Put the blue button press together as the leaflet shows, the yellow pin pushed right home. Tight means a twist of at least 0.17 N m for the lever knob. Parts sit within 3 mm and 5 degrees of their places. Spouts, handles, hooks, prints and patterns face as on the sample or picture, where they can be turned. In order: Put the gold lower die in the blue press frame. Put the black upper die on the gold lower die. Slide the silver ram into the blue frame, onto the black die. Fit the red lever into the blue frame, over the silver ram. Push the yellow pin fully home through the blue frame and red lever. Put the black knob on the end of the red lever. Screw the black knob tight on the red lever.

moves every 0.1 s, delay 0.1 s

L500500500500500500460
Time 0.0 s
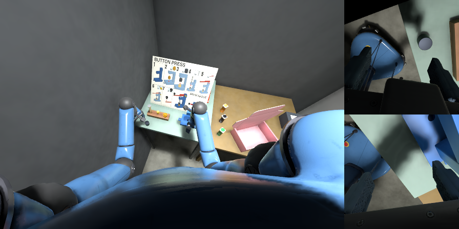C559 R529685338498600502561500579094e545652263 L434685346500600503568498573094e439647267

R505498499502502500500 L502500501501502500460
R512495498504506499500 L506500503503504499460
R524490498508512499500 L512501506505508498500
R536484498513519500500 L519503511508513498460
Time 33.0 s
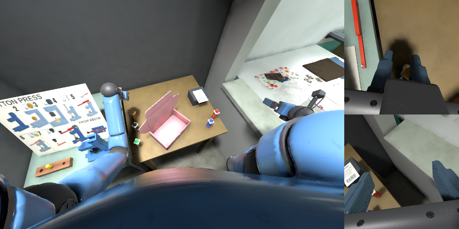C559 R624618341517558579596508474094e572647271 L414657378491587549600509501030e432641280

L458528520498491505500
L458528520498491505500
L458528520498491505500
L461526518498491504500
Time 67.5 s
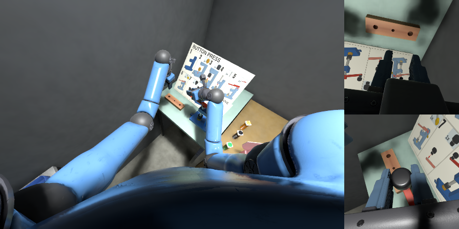C559 R523644382461561569587500549030e546650274 L488642392506598520425491566030e462614309

hold
hold
R500501500500500500512
hold
hold
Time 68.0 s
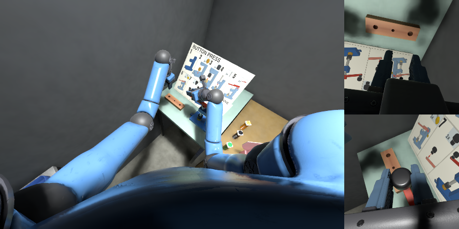C559 R523644382461561569587500549030e546650274 L488642392506598520425491566030e462614309

hold
hold
hold
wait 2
R503496495 L505498498499500500520
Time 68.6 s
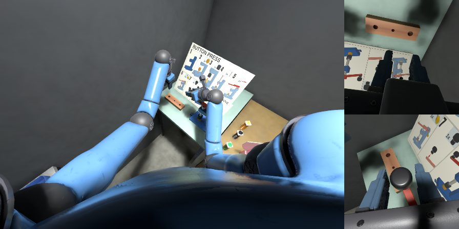C559 R523644382461561569587500549042e546650274 L488642392506598520425491566030e462614309

R507491490 L512497496498500501500
R512485483 L524495492497500501500
R520483478499501500500 L534493488495500502500
R535488480496504497500 L542492486493500502500
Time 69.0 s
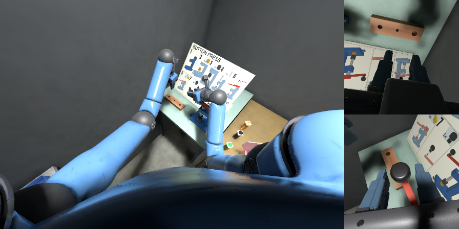C559 R526641378461561569587500549042e547651272 L493641390506598517425493566030e466612309

R547495485494506495500 L547491485493500502500
R554500489493507495500 L548491484493500503500
R556502489493508494500 L546492485493500502500
R556501489493508493500 L535498489494500501500
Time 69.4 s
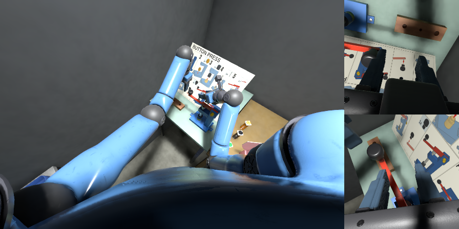C559 R545638371470568567591498542042e550650273 L513637384502600506425497566050e477601312

R555500489493508494500 L522506492496500501500
R551500489494508494500 L511515496
R545500490495507494500 L503519499
R532500494496506495500 L500518500
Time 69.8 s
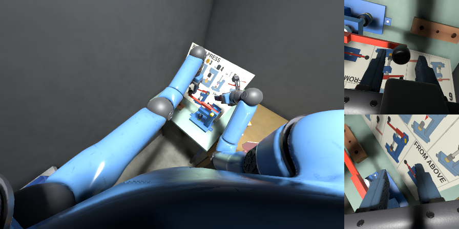C559 R569638366484576563595493532042e555649277 L524640380500600500425500567050e484592312

R520500497 L500514500
R509500498499502499500 L500507500
R503500499
hold
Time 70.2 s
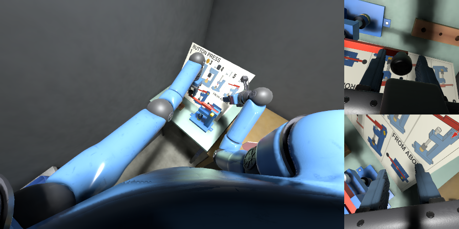C559 R579638364491579560596491527042e558648279 L524646380500600500425500567050e484593311

L499500500
hold
hold
L500500499500500500476
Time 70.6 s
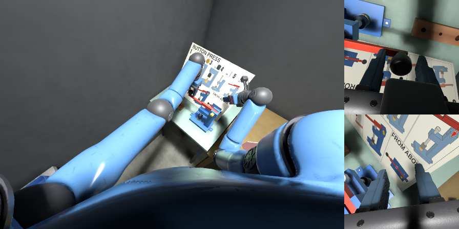C559 R579638364492579560596490526042e558649279 L524646380500600500425500567050e484593312

hold
hold
L500499500
hold
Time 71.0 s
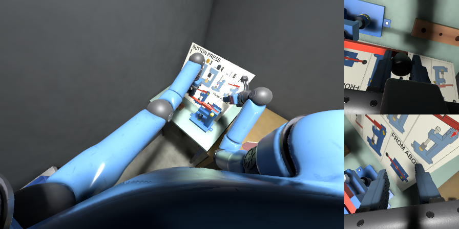C559 R579638364492579560596490526042e558649279 L524646380500600500425500567031e483594311

hold
L500499500500507500494
L500499500500520500500
L500499500500534500500
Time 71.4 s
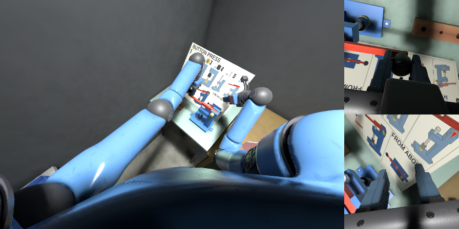C559 R579638364492579560596490526042e558648279 L524646380500600500431500573031e484593311

L500500500500546500500
L500500499500552500500
L500499499500554500500
L500500500500555500500
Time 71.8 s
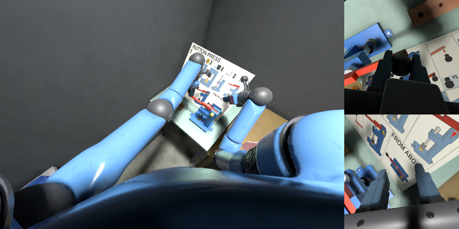C559 R579638364492579560596490526042e558648279 L524646380500600500495500600031e484593312

L500500500500555500500
L500499499500554500500
L500500499500554500500
L500500499500555500500
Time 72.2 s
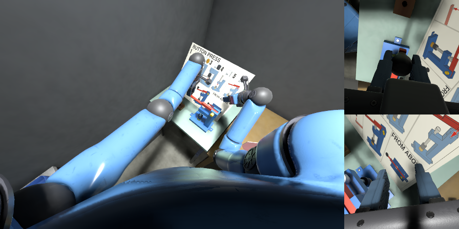C559 R579638364492579560596490526042e558648279 L524646380500600500571500571031e484593311

L500500499500554500500
L500500500500554500500
L500500500500555500500
L500500500500555500500
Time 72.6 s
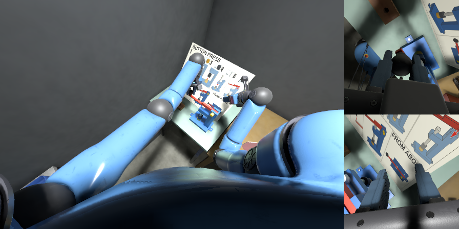C559 R579638364492579560596490526042e558649279 L524646380500600500600500496031e484593312

L500500499500554500500
L499499499500554500500
L499500500500554500500
L500500500501555500500
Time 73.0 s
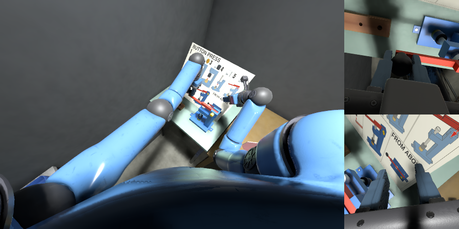C559 R579638364492579560596490526042e558648279 L524646380500600500564499423031e483593312

L500499500501555500500
L500500500500554500500
L500500500500554500500
L500500500501555500500
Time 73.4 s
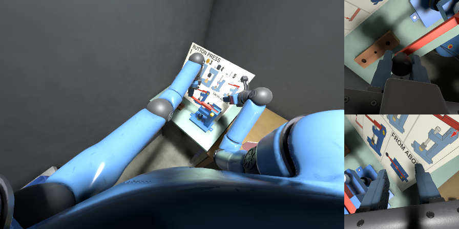C559 R579638364492579560596490526042e558649279 L524646380500600499497499400031e483593312

L500499500501555500500
L500500499500554500500
L500500500500554500500
L500500500501554500500
